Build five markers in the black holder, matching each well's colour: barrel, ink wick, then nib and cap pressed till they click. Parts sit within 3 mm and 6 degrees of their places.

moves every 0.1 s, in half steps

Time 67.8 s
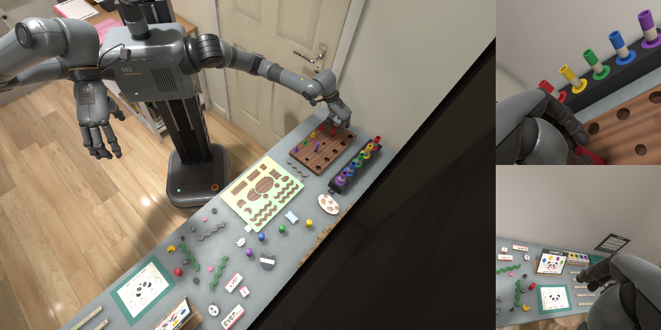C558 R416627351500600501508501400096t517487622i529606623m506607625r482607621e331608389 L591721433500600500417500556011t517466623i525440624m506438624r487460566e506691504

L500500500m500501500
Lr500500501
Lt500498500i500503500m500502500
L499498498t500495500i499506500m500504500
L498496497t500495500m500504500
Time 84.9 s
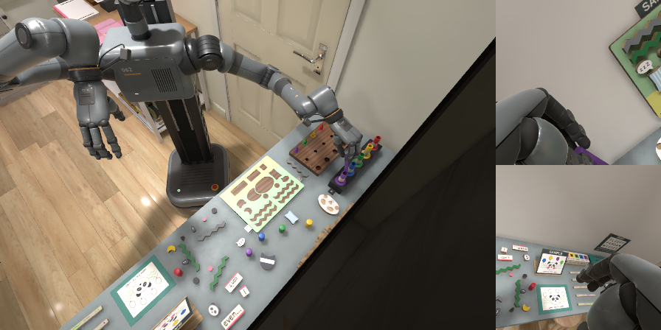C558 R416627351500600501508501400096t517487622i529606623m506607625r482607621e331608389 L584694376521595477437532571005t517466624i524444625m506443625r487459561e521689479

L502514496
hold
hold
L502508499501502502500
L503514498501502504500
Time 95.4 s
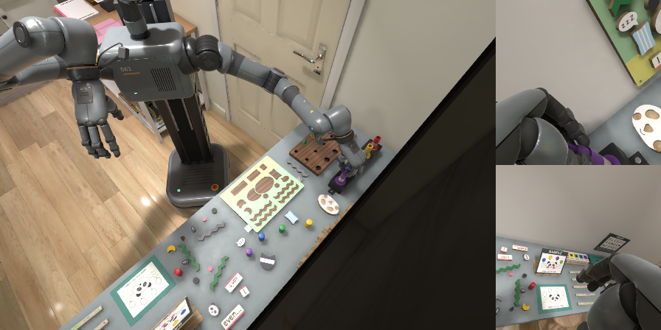C558 R415626351500600501508501400096t517487622i529606623m506607625r482607621e331608389 L588712372502600498434503575006t517465623i524443624m506443624r486457556e526684465

L504492502
L501478502
L498478501
hold
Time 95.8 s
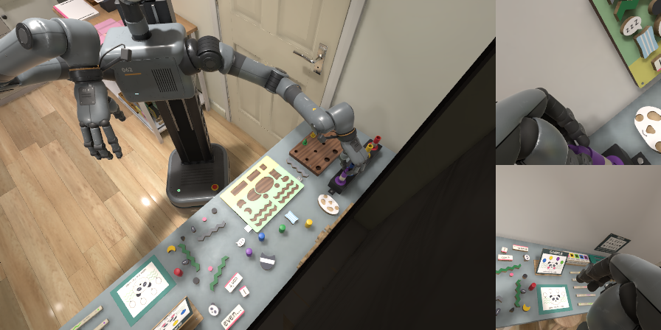C558 R416627351500600501508501400096t517487622i529606623m506607625r482607621e331608389 L588709372501600499434501575006t517465623i524443624m506442624r486457556e527683465

L498496501
hold
hold
hold
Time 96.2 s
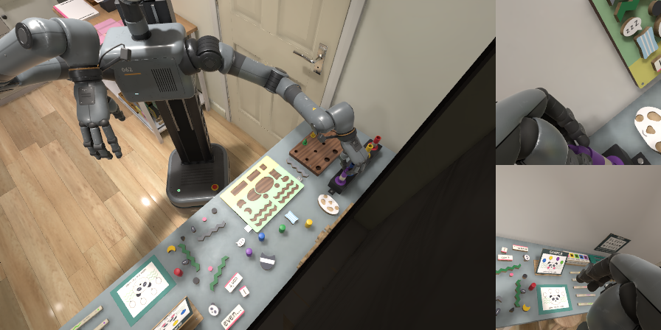C558 R416627351500600501508501400096t517487622i529606623m506607625r482607621e331608389 L589709372501600499434501575006t517465623i524443624m506442624r486457556e527683465

hold
L498506501
L500514500t501488496i499507498m500507497
L500516500t500496499i500502499m500502499
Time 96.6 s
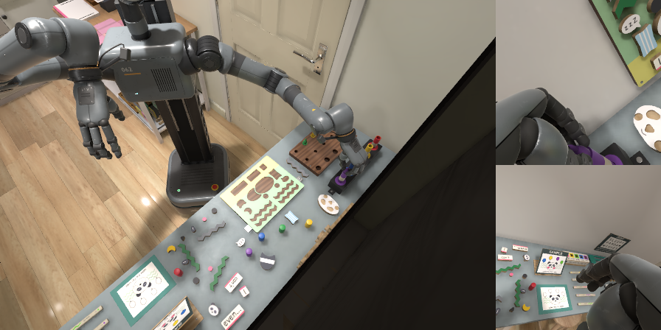C558 R416627351500600501508501400096t517487622i529606623m506607625r482607621e331608389 L588711372501600499434501575007t517466623i524442625m506442624r486457556e527683465

L500510500t500501500i500499500m500499500
Lt500501500m500499500
Lt500501500i500498500m500498500
Lt500502500i500498500m500498500
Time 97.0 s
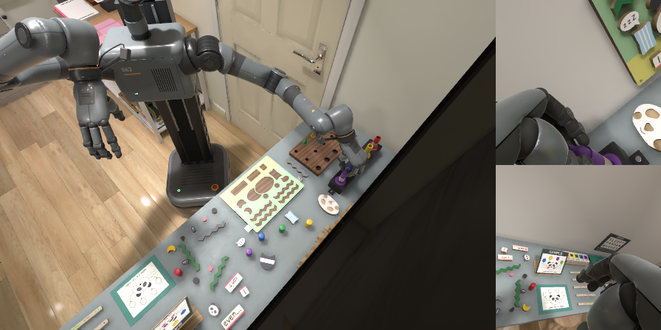C558 R416627351500600501508501400096t517487622i529606623m506607625r482607621e331608389 L588711372501600499434501575011t517468623i525441625m506441625r486457556e526684465

Lt500506500i501493500m500493500r500501502
Li501492500m500492500r500501505
Lr500501505
L500492500t500501500i500498500m500498500r500501505
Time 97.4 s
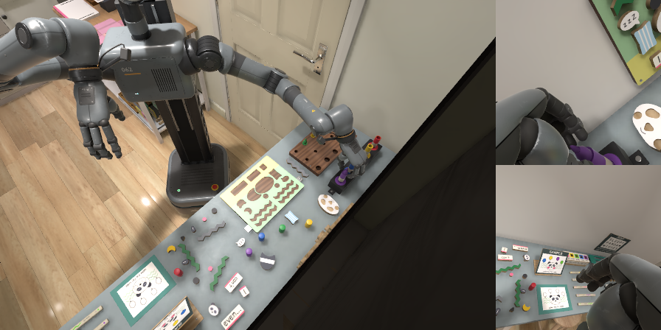C558 R416627351500600501508501400096t517487622i529606623m506607625r482607621e331608389 L588711372501600499434501575024t517473623i525432625m506432625r487458561e526684465

L500476500r500501505
L498454501r500501505
L495428504
L485428521
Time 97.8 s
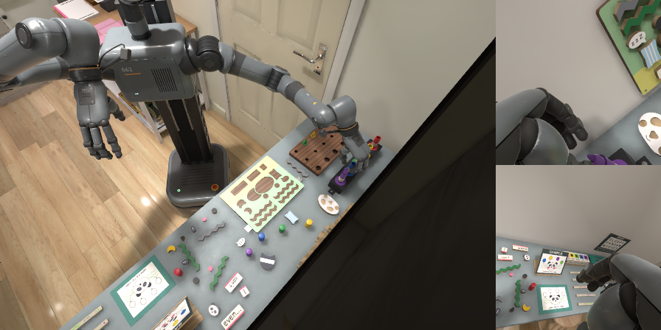C558 R416627351500600501508501400096t517487622i529606623m506607625r482607621e331608389 L588700372502600499434502575024t516473623i525433625m506433625r487460566e528681465

L469462552500502500500
L456502579501502502500
L452522587501502502500
L452530587501504502500
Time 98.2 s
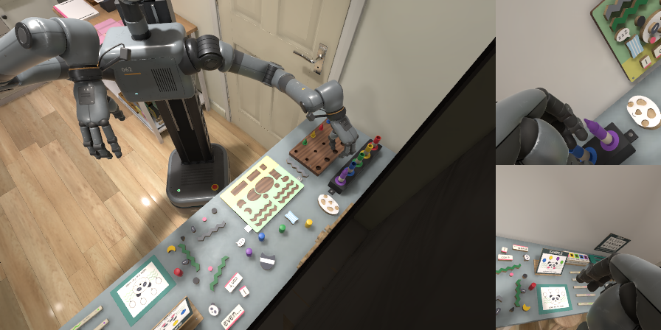C558 R416626351500600501508501400096t517487622i529606623m506607625r482607621e331608389 L579700389501600499435502576024t516473623i525433625m506433625r487460566e524685478

L452532587
L452530587501502502500e448524582
L452530587501502502500
L452532587502504503500
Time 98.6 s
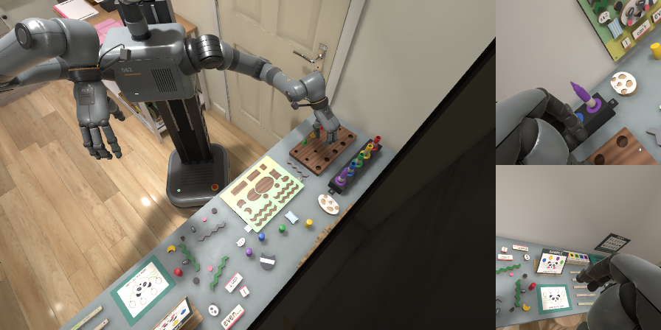C558 R416627351500600501508501400096t517487622i529606623m506607625r482607621e331608389 L568706407501600499436502577024t516473623i525433625m506433625r487460566e512692496

L452534587
L456542576501502502500
L467556556501502502500
L480570534
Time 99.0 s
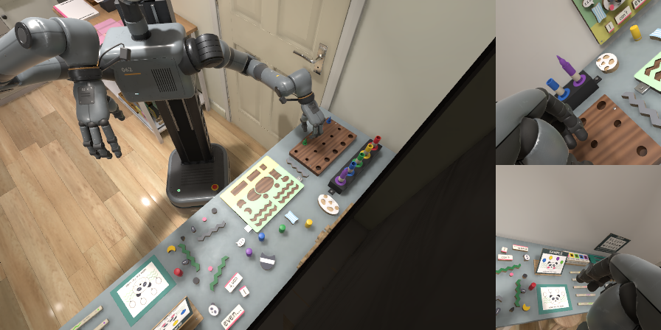C558 R416626351500600501508501400096t517487622i529606623m506607625r482607621e331608389 L560716422500600500437501578024t516473623i525433625m506433625r487460566e496695509

L493582515
L500578503t500496500i500505500m500505500
L500558500t501497500i500501500m500502500
L500534500t500499500i500501500
